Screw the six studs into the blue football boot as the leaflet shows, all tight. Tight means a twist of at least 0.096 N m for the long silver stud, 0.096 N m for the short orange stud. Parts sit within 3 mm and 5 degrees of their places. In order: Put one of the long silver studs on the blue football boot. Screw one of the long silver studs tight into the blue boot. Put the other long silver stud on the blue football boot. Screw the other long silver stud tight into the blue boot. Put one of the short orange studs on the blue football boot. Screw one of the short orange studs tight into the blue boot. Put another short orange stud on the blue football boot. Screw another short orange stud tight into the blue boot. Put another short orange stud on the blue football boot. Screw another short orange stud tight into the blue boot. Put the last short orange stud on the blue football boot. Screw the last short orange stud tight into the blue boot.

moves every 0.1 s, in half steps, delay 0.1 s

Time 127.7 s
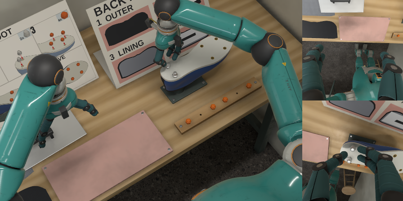C558 R503802477500600500564500577021t500480645i512519647m488518647e571762453 L440758396500600500586500551126t500575645i512426647m488426647e415734334

Rt500457498i500541498m500546497
Ri500530495m500533495
Rt500482495i500517496
Rt500491497
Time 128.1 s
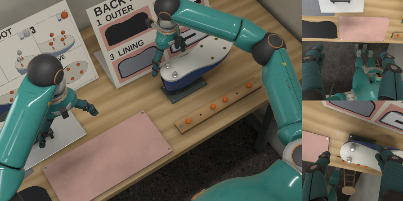C558 R503802477500600500564500577116t500433648i512565649m488568649e571762453 L440758396500600500586500551126t500575645i512426647m488426647e415734334

hold
Rt500503499i500497499m500497499
R500500500500494500500t500512500i500489500m500488500
R500500500500484500500t500512500i500489500
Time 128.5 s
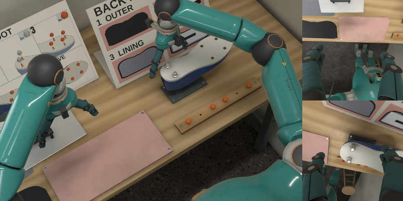C558 R503803477500600500564500577126t500426646i512572647m488572647e571762453 L440758396500600500586500551126t500575645i512426647m488426647e415734334

R500500500500470500500t500510499i500490499m500489499
R500500500500456500500t500507499i500490499m500490499
R500500500500446500500t500506500i500490500m500489500e503494499
R500500500500438500500t500506500i500488500m500488500
